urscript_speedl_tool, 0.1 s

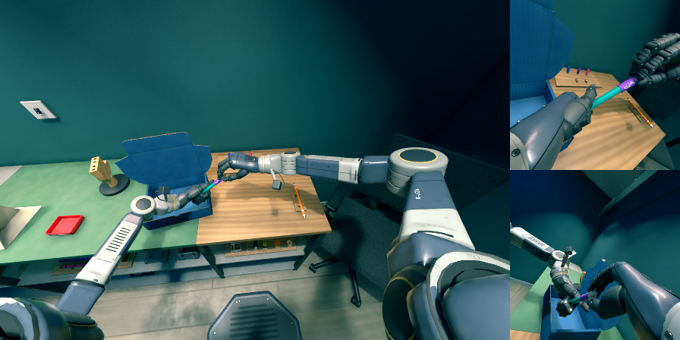R -111 464 383, -72 69 -6, -69 -71 15, 5, tips 14 37 124, 24 58 125, 6 56 125, -10 43 56, -22 42 51. L -159 580 357, 86 49 -11, -9 -7 -99, 0, tips 54 -100 78, 23 -46 56, 5 -43 52, -12 -41 47, -29 -39 51. Base. Head -5 48. Camera 1484, 0 74 67, 100 0 0

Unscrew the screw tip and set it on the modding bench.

speedl(in_tool([0.002, 0.004, 0.002, 0.00, 0.00, -1.93]), a=5) # right
rq_move(255) # right
set_thumb([0.000, 0.000, 0.000]) # right
set_index([0.000, 0.000, 0.000]) # right
set_middle([0.000, 0.000, 0.000]) # right
set_ring([0.000, 0.000, 0.000]) # right
set_little([0.000, 0.000, 0.000]) # right
speedl(in_tool([0.000, 0.000, 0.000, 0.00, 0.00, 0.00]), a=5) # left
rq_move(255) # left
set_thumb([0.000, 0.000, 0.000]) # left
set_index([0.000, 0.000, 0.012]) # left
set_middle([0.004, 0.010, 0.011]) # left
set_ring([0.000, 0.004, 0.014]) # left
set_little([0.000, -0.003, 0.013]) # left
set_base([0.000, 0.000, 0.00])
set_head([0.00, 0.00])
